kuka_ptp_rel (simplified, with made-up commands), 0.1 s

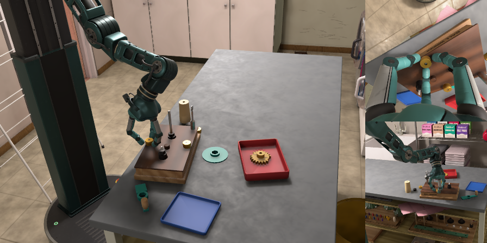R joints -3 32 50 -32 -106 -56, 507 -33 66, 0 0 -100, 55 83 0, 32, tips 0 -23 151, 21 12 152, -22 13 152. Torso joints 821. Base. Camera 1318 -664 747, -61 59 -52, 73 68 -7

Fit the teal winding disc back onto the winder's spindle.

GRIP(35.4)
